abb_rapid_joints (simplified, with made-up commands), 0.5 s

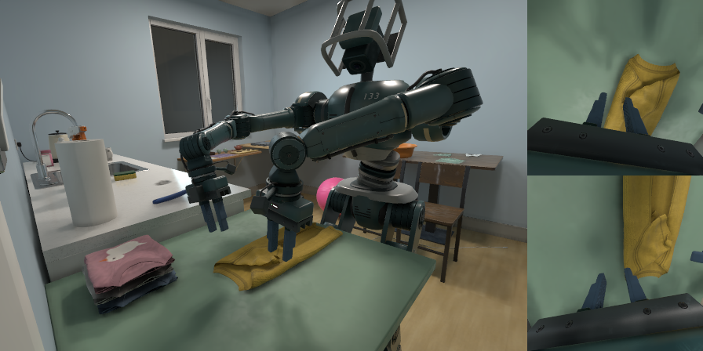R joints 85 20 -94 55 104 -76 20, 595 -107 915, -4 27 -96, -21 94 27, 33. L joints 95 17 -112 63 -70 69 42, 574 88 913, 0 -13 -99, 1 -99 13, 30. Torso joints 402. Base. Camera 918 419 1182, -66 -71 -23, -72 69 -5
T_ROB_R: MoveAbsJ [85.4,20.1,-93.9,54.6,104.3,-76.1,19.5], v10, fine, tool0;
T_ROB_R: g_MoveTo 33.1;
T_ROB_L: MoveAbsJ [95.4,16.8,-112.5,63.5,-69.6,69.1,42.1], v10, fine, tool0;
T_ROB_L: g_MoveTo 30.3;
Set_torso [401.7];
Set_base [0.0,0.0,0.0];

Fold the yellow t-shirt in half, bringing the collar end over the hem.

T_ROB_R: MoveAbsJ [83.0,22.6,-91.6,55.7,106.0,-72.3,26.6], v20, fine, tool0;
T_ROB_L: MoveAbsJ [92.7,9.2,-112.2,51.9,-69.2,71.2,39.3], v100, fine, tool0;
